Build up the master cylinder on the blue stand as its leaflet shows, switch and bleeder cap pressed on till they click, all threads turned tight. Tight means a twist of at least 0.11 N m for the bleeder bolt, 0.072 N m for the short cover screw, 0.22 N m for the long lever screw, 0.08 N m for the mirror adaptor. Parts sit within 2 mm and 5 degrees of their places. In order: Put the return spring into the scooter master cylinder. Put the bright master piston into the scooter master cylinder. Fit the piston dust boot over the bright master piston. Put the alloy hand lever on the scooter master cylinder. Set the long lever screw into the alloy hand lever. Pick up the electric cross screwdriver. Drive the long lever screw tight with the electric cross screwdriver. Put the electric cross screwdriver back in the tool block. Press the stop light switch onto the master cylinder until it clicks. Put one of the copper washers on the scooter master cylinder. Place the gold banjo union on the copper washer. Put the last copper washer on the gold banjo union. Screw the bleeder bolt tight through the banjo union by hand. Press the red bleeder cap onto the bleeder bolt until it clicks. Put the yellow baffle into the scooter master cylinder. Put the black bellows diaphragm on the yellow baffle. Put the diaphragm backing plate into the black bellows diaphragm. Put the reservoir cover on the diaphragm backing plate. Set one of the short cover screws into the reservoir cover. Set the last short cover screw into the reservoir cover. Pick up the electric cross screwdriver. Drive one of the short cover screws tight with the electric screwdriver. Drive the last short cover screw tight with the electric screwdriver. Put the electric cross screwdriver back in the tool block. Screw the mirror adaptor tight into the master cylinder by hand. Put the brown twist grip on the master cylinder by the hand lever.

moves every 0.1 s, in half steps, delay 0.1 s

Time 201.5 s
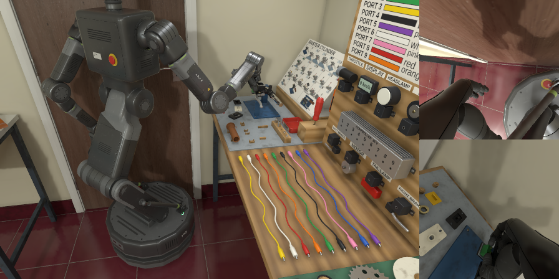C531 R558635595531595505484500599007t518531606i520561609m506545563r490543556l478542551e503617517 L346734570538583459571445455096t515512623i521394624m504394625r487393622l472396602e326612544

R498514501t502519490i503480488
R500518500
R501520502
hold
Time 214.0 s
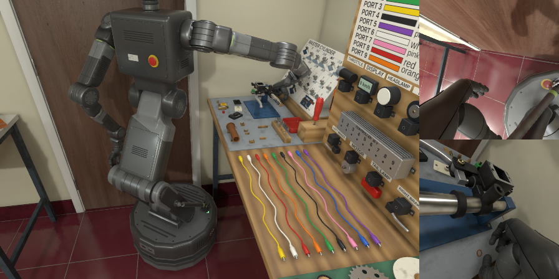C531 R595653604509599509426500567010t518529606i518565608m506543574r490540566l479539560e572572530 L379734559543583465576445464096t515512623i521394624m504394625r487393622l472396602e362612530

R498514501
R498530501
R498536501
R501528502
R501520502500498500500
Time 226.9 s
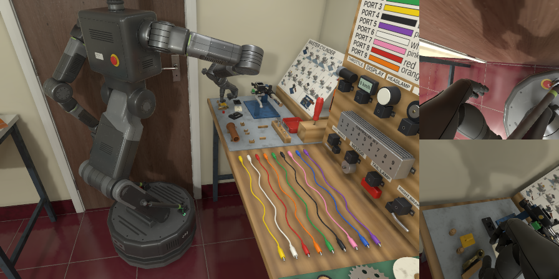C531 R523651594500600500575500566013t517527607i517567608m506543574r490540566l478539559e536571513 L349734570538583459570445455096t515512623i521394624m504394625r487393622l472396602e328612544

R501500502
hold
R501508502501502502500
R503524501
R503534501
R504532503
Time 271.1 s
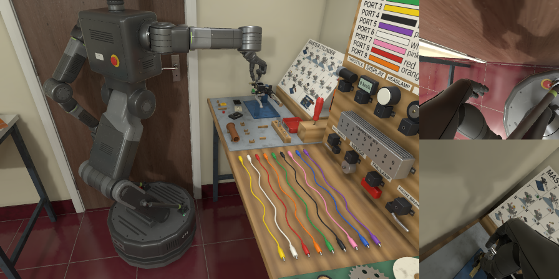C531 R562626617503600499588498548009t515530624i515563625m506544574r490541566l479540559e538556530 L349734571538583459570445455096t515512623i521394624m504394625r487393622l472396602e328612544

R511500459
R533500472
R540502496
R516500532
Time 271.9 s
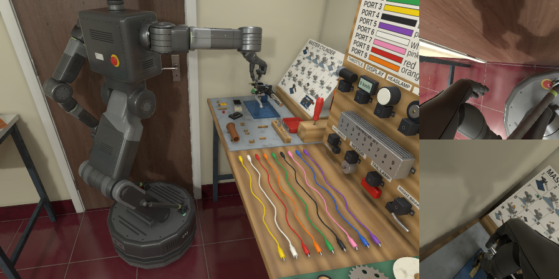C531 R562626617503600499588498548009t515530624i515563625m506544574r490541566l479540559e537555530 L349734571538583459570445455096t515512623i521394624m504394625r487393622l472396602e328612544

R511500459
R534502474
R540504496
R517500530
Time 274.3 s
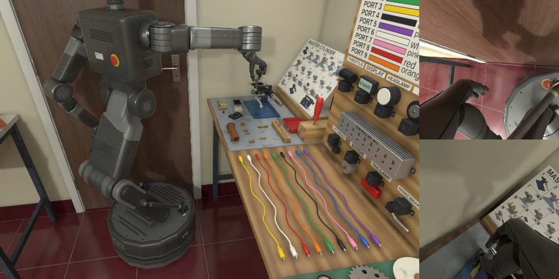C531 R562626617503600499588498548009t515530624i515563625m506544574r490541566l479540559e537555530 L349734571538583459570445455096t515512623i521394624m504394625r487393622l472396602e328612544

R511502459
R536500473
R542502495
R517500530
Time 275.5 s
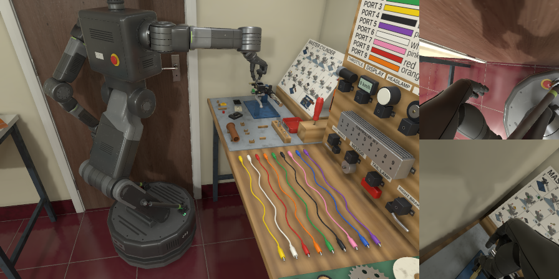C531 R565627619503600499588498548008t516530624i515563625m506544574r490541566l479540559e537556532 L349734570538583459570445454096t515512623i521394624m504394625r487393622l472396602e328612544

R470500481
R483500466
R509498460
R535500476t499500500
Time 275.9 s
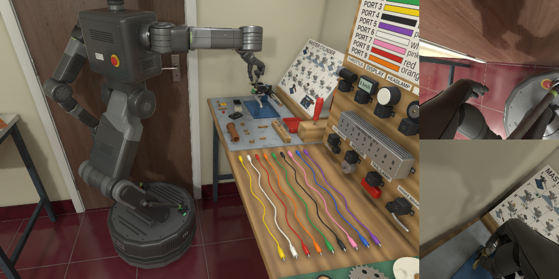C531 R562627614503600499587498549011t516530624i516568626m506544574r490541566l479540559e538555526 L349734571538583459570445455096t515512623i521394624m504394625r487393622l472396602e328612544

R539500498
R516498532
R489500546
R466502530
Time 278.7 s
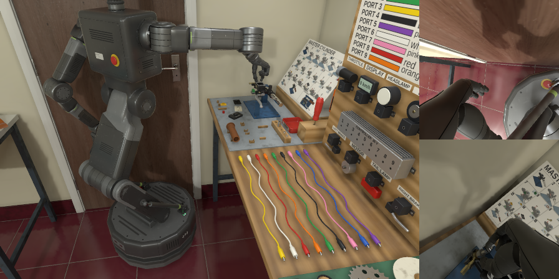C531 R566627616503600498588499548011t512527625i515563625m506544574r490541566l479540559e537556529 L349734570538583459570446454096t515512623i521394624m504394625r487393622l472396602e328612544

R462498505
R483500470
R510500457
R534500474
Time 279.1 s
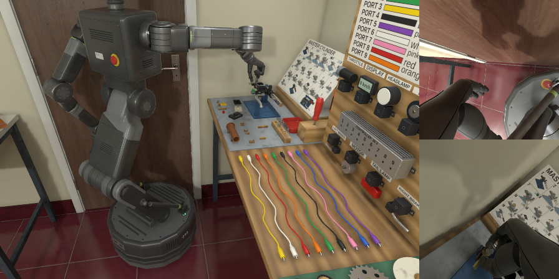C531 R562627615503600499587498549011t515530625i516568626m506544574r490541566l479540559e538555527 L349734571538583459570445455096t515512623i521394624m504394625r487393622l472396602e328612544

R540502496
R517500530
R489500546
R467500532
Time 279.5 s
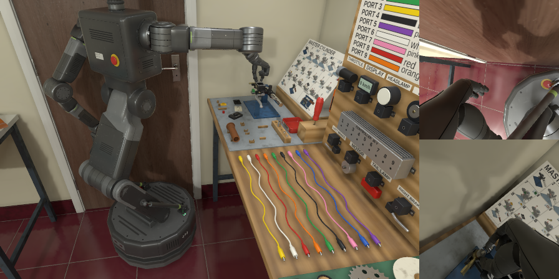C531 R566627616502600499588499548011t513527625i515563625m506544574r490541566l479540559e537556529 L349734570538583459570446454096t515512623i521394624m504394625r487393622l472396602e328612544

R464498504e501492497
R483498470
R511498459
R533500472
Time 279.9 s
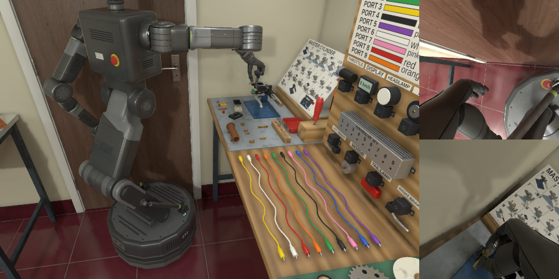C531 R561627615503600500587498549010t515530625i516567626m506544574r490541566l479540559e538555527 L349734571538583459570445455096t515512623i521394624m504394625r487393622l472396602e328612544

R544502494
R520500526
R489500546
R466500530
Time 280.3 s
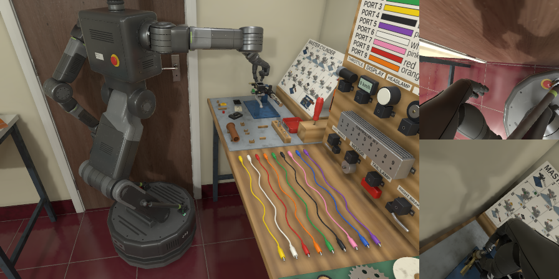C531 R566627616503600498588498548011t511527625i515563625m506544574r490541566l479540559e538556529 L349734570538583459570446454096t515512623i521394624m504394625r487393622l472396602e328612544

R461498506
R482500473e505494470
R511500459e506490463
R533500472
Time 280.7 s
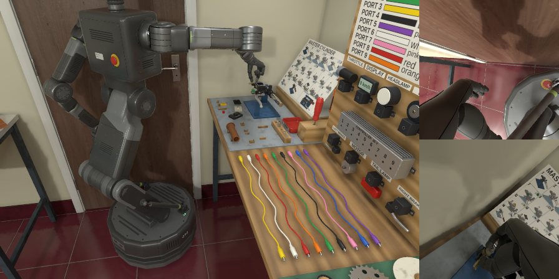C531 R562627615503600500587498549010t515530625i516567626m506544574r490541566l479540559e538555527 L349734571538583459570445455096t515512623i521394624m504394625r487393622l472396602e328612544

R542502495
R517498530
R492498547
R482500540
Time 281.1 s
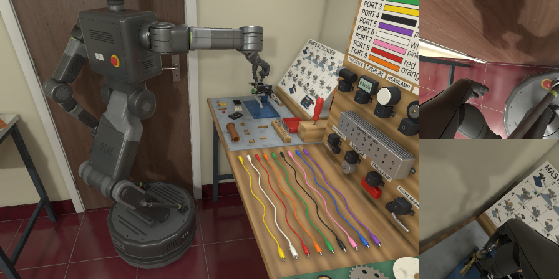C531 R566627616503600498588499548011t511527625i515563625m506544574r490541566l479540559e538555530 L349734570538583459570446454096t515512623i521394624m504394625r487393622l472396602e328612544

hold
Rt503505499
hold
Rt500501500
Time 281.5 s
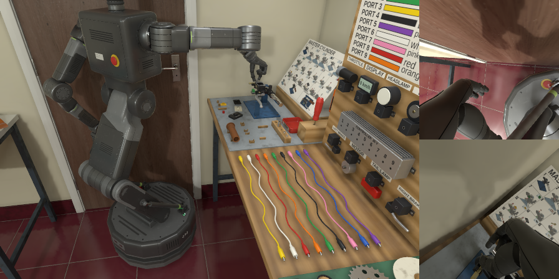C531 R565627619503600499588498548008t516531624i515563625m506544574r490541566l479540559e537556532 L349734571538583459570445455096t515512623i521394624m504394625r487393622l472396602e328612544

hold
R498498501500494500500t499499500
R498500496499460503500
R499500489499424503500e508486445
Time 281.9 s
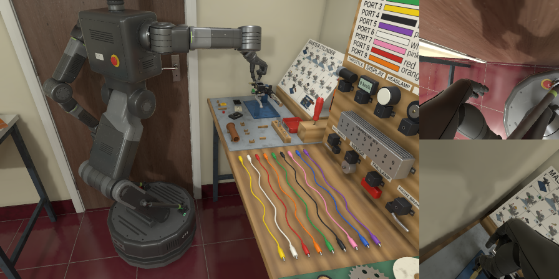C531 R564627619502600499583499556008t515530624i515563625m506544574r490541566l479540559e538556530 L349734571538583459570445455096t515512623i521394624m504394625r487393622l472396602e328612544

R501500484499414503500e507480447
R501498484502422504500
R502500486502432504500
R502498490501446502500t498501500
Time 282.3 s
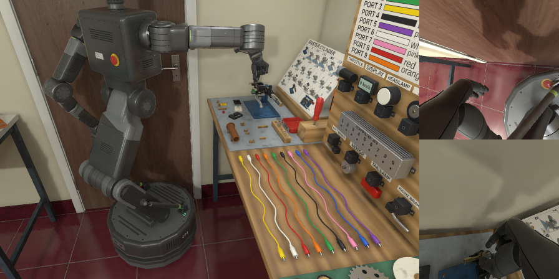C531 R564628615501600499544500590009t515530624i515563625m506544574r490541566l479540559e539553521 L349734570538583459570445454096t515512623i521394624m504394625r487393622l472396602e328612544

Rt500501500
hold
hold
Rt500503500i500499500
Rt500505500i500496500
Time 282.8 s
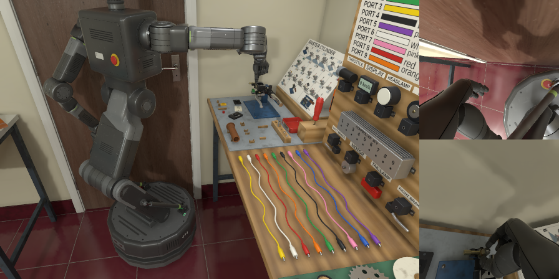C531 R564627615501600500532500595008t515530624i515563625m506544574r490541566l479540559e539554520 L349734570538583459570445455096t515512623i521394624m504394625r487393622l472396602e328612544

Rt500505500
Rt500505500i500496500
Rt500501500i500499500
Rt501512496i502488496m500500498r500500499l500500499
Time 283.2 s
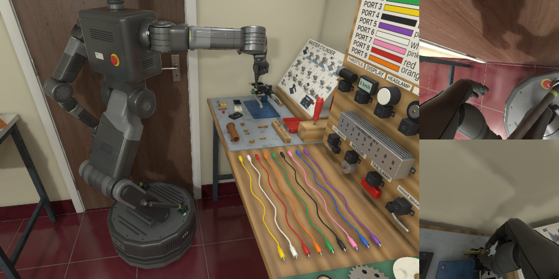C531 R564627615501600500532500595002t515535625i515561626m506544574r490541566l479540559e539554520 L349734570538583459570445455096t515512623i521394624m504394625r487393622l472396602e328612544

Rt503524490i505476490m500500497r500500497l500500497
Rt504532484i506468484m500500497
R499500503500502500500m500500497r500500497
R499498503500516500500t504531485m500500497r500500497l501501498
R499498503500534500500i506468484m500500497l501501498
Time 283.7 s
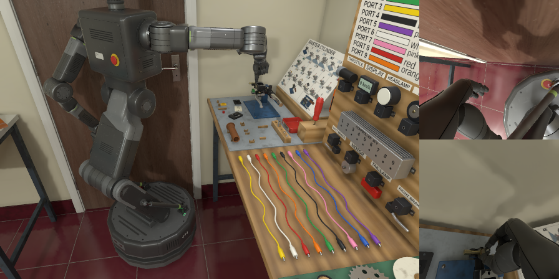C531 R564627614501600500535500594000t515537624i516560625m506544570r490540562l479540556e539554520 L349734570538583459570445454096t515512623i521394624m504394625r487393622l472396602e328612544

R499500503500556500500m500500497r500500497l501501498
R499500503500570500500m500500497l500500498
R501500502500576500500m500500497r500501497l500500498e498498528
R503498501500576500500
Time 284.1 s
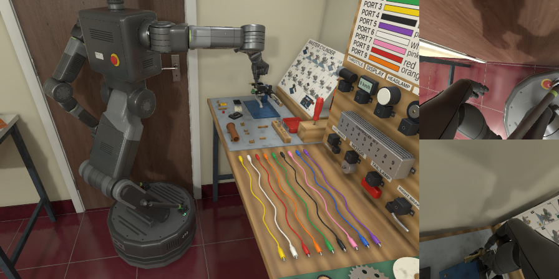C531 R564627615500600500566500575000t511537624i517559625m507544567r490540560l479541554e539553522 L349734570538583459570445455096t515512623i521394624m504394625r487393622l472396602e328612544

R502498499500562500500t511531485i505469484m500500497r500501498l500501498
R502498499500544500500
R504498498500524500500t514531485i505470484m500501498r500501498
hold
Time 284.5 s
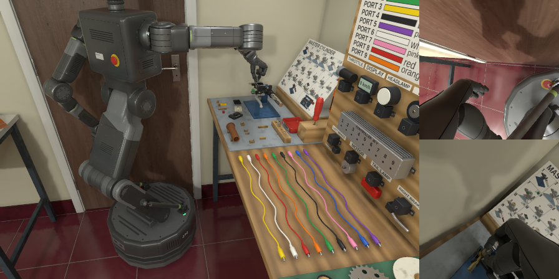C531 R564627615500600501589499545000t508537623i517558625m507544563r490542557l478541551e538554528 L349734571538583459570445455096t515512623i521394624m504394625r487393622l472396602e328612544

Rt515532484r500501499
hold
hold
Rt508517494i502484494
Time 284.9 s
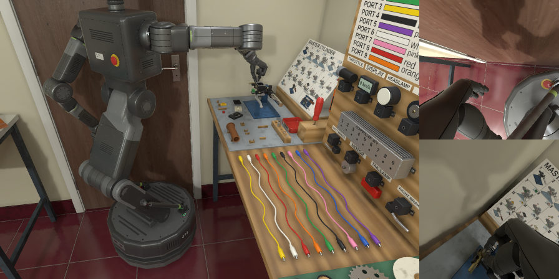C531 R564627615501600501589499545000t509537624i517558625m507545563r490542556l478542551e538554529 L349734571538583459570445455096t515512623i521394624m504394625r487393622l472396602e328612544

Rt499500500i500499500
Rt500499500i500501500
R501500497t500499500i499501500
Rt500499499i499501499
Rt500498499i499502499
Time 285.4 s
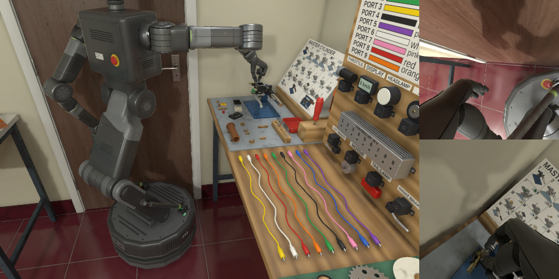C531 R564627615501600500590499544004t509535624i516561626m507545563r490542556l478542551e538554528 L349734570538583459570445454096t515512623i521394624m504394625r487393622l472396602e328612544

Rt503495500i500504499m500498503r500500503l500499501
Rt504495501i499504500m500499504r500499504l500498505
Rt505497501m500499507r500497504l500499504
Ri499499501m500500506r500499505l500499502
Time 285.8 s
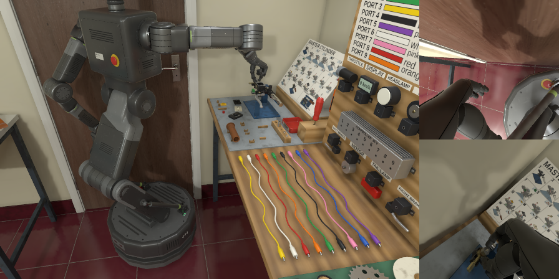C531 R564627614500600500590499544010t512530624i516566625m507544567r490541560l478540555e538554528 L349734570538583459570445454096t515512623i521394624m504394625r487393622l472396602e328612544

Rt502500500m500500502r500499505l500500502
Rm500500502
Rt501500500m500500502l501500502
R501498502500494500500r500500502l501500502
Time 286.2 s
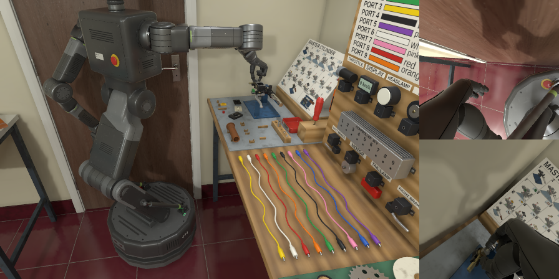C531 R564627615500600500590499544009t514530624i515564626m507543571r490540565l478540557e538554528 L349734570538583459570445455096t515512623i521394624m504394625r487393622l472396602e328612544

R501498502498468501500m499500502e503492483
R501500502498438501500m499500502l500500502
R499500503500420500500
R501500502500420500500e503486470
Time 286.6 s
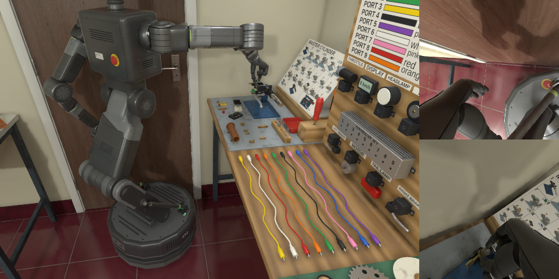C531 R564628615500600499570500572009t515530624i515564626m506543574r490540566l479540559e539553523 L349734570538583459570445455096t515512623i521394624m504394625r487393622l472396602e328612544

R502496504502446499500
hold
hold
R499500503
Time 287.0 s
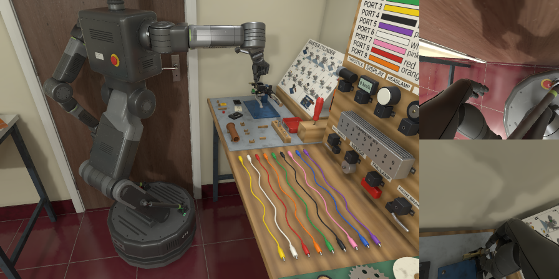C531 R564627615501600500551499586009t515530624i515564626m506543574r490540566l478540559e539551521 L349734570538583459570445454096t515512623i521394624m504394625r487393622l472396602e328612544

hold
Rt500504501i500494500
hold
Rt500505500i501493500
Rt500506499i500498499
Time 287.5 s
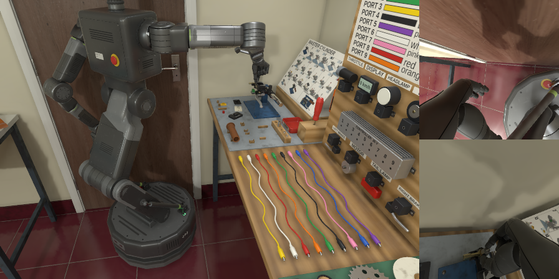C531 R564627615501600500551499586004t515533625i515561626m506543574r490540566l478540559e539551521 L349734570538583459570445455096t515512623i521394624m504394625r487393622l472396602e328612544

Rt500506499
Rt501512496i502484495m500500499r500500499l500500499
Rt503523491i505472489m500500497r500500497l500500497
Rt504532484i507463481l501500497
R498500501498516501500m501500497r500500497
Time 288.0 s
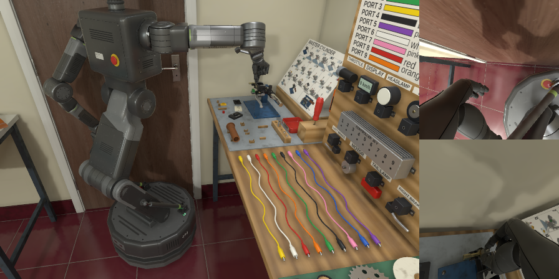C531 R564627615501600500551499586000t515536624i516558626m506543572r490540564l479540557e539551521 L349734570538583459570445455096t515512623i521394624m504394625r487393622l472396602e328612544

R496500502498542501500t504533484i507465481m501500497r500500497l501501498
R496500502500566500500m500500497r500500497l500500498
R498498501500578500500m500500497r500500497l500500498e496500538
R500498500499564498500t508532484m500500497r500500497l500500498
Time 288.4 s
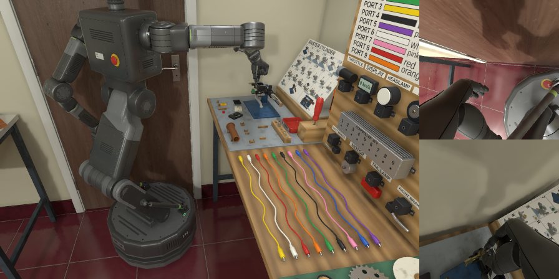C531 R564627615500600501578500562000t510537624i516558626m506544568r491540561l479540555e538552525 L349734570538583459570445455096t515512623i521394624m504394625r487393622l472396602e328612544

R500498500499536498500
Rt512532484m500500497r500501497l500501498
hold
Rt514532485m500501498l500501498
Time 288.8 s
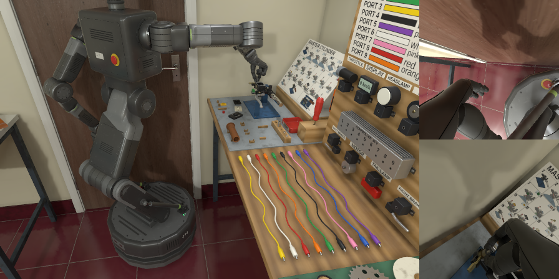C531 R564627615501600501587499549000t508537623i517557626m507544565r491541557l479541552e538552528 L349734571538583459570445455096t515512623i521394624m504394625r487393622l472396602e328612544

Rt511525490i504474488
Rt504509498i501491497m500500501l500500501
Rt499500500i500501500r500500501
Rt500499500i500501500
Rt500499500i499501500
Rt501498499i500501499
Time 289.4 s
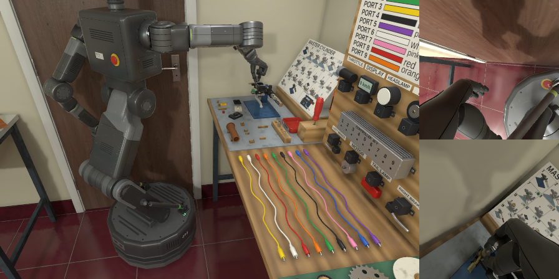C531 R564627615501600501587499549003t508535624i517560627m507544565r491541558l478541553e538552528 L349734571538583459570445455096t515512623i521394624m504394625r487393622l472396602e328612544

Rt501495500i499504499m500499501r500500501l500499501
Rt504494500i499506498m500500502r500498503l501498503
Rt504495501i498505499m500500502r500499506
Rt504498501i499502500m500500506l500500502
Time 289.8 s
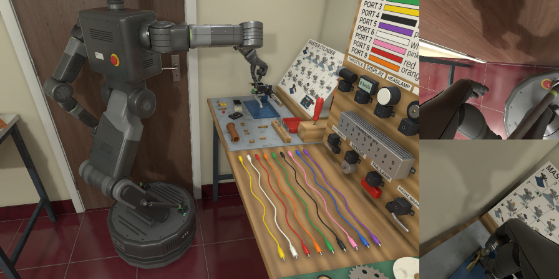C531 R564627615501600500587499549010t511530624i516565625m507544566r491539560l479539555e538552528 L349734570538583459570445454096t515512623i521394624m504394625r487393622l472396602e328612544

R499498503t503499500l500500502
R499492503t502500500i500498500m500500505r499500502
R501482502l500500502
R501466502t501500500i500499500m499500502r500500502l500500502
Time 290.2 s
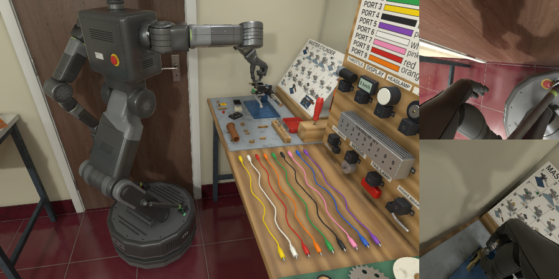C531 R564626615501600500587499549011t514528624i515566625m507543572r490539565l479539557e538551528 L349734570538583459570445455096t515512623i521394624m504394625r487393622l472396602e328612544

R501456502r500501501
R499456503l500500502
R499468503
R499482503
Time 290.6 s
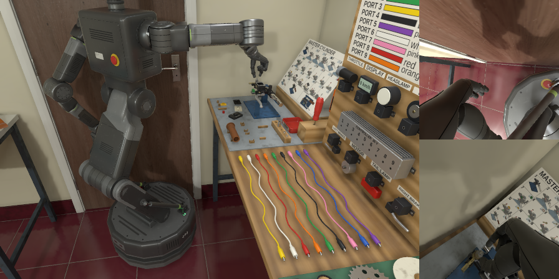C531 R564619614501600500587499549011t515528624i515566625m506543574r490540566l478539559e538548526 L349734570538583459570445455096t515512623i521394624m504394625r487393622l472396602e328612544

hold
R499498503
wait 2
Rt500499501i500502501
R501500502t500490502i499511502
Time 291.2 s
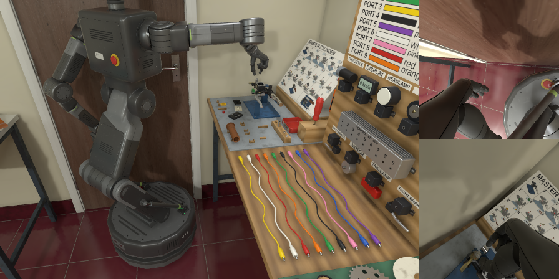C531 R564617615501600500587499549011t515528624i515566625m506543574r490540566l478539560e538548526 L349734570538583459570445455096t515512623i521394624m504394625r487393622l472396602e328612544

Rt500476502i499525501
Rt500467499i500532498
Rt500470497i500527497
Ri501515497
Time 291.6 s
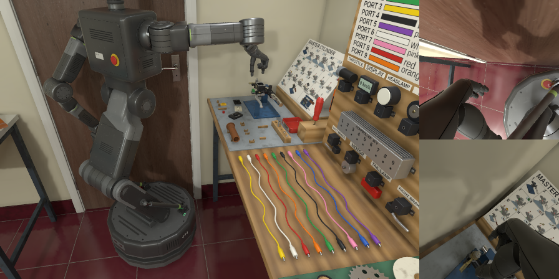C531 R564617614501600500587499549054t515501626i515596626m506543574r490540566l478539560e538548526 L349734570538583459570445455096t515512623i521394624m504394625r487393622l472396602e328612544

hold
hold
hold
R473510482500498482500t500509501i500495501
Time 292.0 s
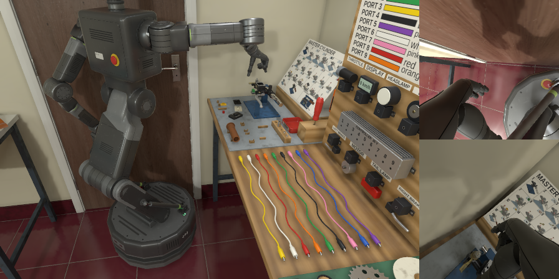C531 R564617614501600500587499549071t515488623i515605624m506543574r490540566l478539560e538548526 L349734570538583459570445455096t515512623i521394624m504394625r487393622l472396602e328612544

R443520462502494463500t500515501i500489501e503504470
R416538444505492457500t500514499i500488501e503516465
R408548436504492464500t500511493i500487494e502526472
R405564431502492477500t501511487i500487487
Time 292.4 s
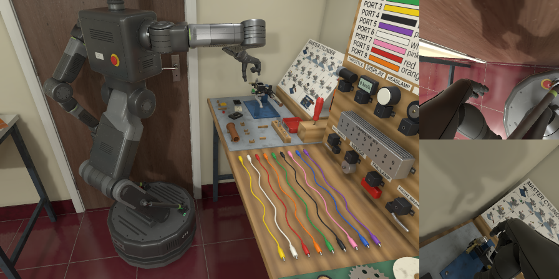C531 R551624604525597504582477552046t515505622i515590624m506543574r490540566l478539560e539551520 L349734570538583459570445454096t515512623i521394624m504394625r487393622l472396602e328612544

R411564435500490487500t501510484i501488483
R414570436496490497500t501510489i501490489
R417570436495492507500t501512494i501490495e497532486
R421568436495492516500t501510498i501490499e497524481
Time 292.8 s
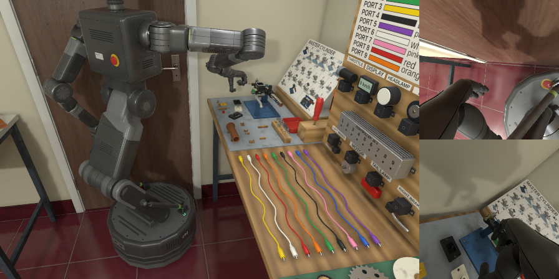C531 R534636591529596504578474557025t517519607i516574608m506543574r490540566l478539560e539559516 L349734570538583459570445455096t515512623i521394624m504394625r487393622l472396602e328612544

R426562441494492523500t501511500i501489500
R437556449494494528500t501507500i501495500
R449544461493496530500i500496500
R463532471495496530500t500498500i500498500
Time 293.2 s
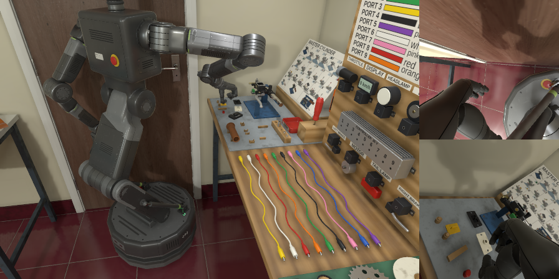C531 R521648580512599502578490561010t518530607i518565608m506543574r490540566l478539560e538562511 L349734570538583459570445454096t515512623i521394624m504394625r487393622l472396602e328612544

R475520481496498524500t499499500
R487510491499498516500t499501500
Rt500502498i501496498l501500499
Rt500502500i500499500l501500500
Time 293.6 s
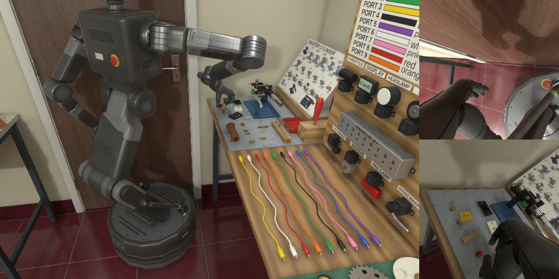C531 R517651577500600500578500563009t517530606i518563608m506543574r490540566l478539560e538562507 L349734570538583459570445455096t515512623i521394624m504394625r487393622l472396602e328612544

Rt501502499i501497499
Rt500500501i499501500
Ri500501500
hold
R503498501
hold
